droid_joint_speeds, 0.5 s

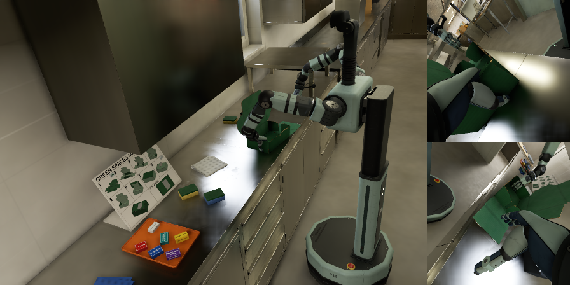R joints 131 53 27 99 29 -40 -122, 457 -284 1003, 0 -7 -100, 9 99 -7, 81, tips 13 -20 98, 17 98 100, 3 99 100, -11 100 97. L joints 112 21 8 86 -26 -40 -100, 478 164 915, -1 -3 -100, 19 98 -3, 10, tips 13 -28 104, 17 -51 105, 3 -50 105, -10 -49 103. Torso joints 809. Base. Camera -450 1673 1975, 57 -66 -48, -80 -59 -14

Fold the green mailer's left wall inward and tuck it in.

[-0.26, -0.02, -0.12, -0.22, -0.05, 0.09, -0.26, 0.00, 0.002, -0.012, -0.012, 0.000, 0.014, -0.010, 0.000, 0.013, -0.010, 0.000, 0.015, -0.012, 0.01, 0.00, -0.01, 0.02, 0.00, 0.01, -0.01, 1.00, 0.011, -0.069, -0.036, -0.002, 0.041, -0.018, 0.002, 0.022, -0.010, 0.002, 0.017, -0.005, 0.001, 0.000, 0.000, 0.000]
